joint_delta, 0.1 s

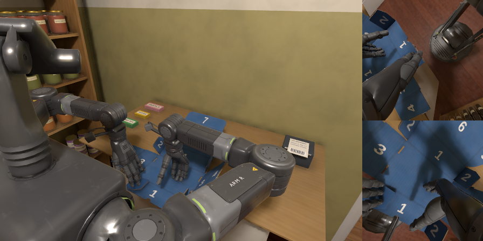R joints 90 26 -89 111 82 -90 86, 362 -37 910, -53 2 -85, 85 -3 -53, 96, tips 15 -12 123, 21 108 123, 4 103 125, -12 107 122, -28 103 103. L joints 93 46 -90 130 92 -86 -7, 299 160 926, -1 54 -84, 3 84 53, 30, tips 55 -104 74, 27 -143 97, 4 -156 99, -18 -142 101, -40 -123 85. Torso joints 268. Base. Camera -98 -350 1469, 76 43 -49, 49 -87 1

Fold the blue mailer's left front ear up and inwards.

R485501495486513505485500t500500500i500505498m500525495r500500500l500501500 L500550519508521514458501m500500500r500497496 B500500500
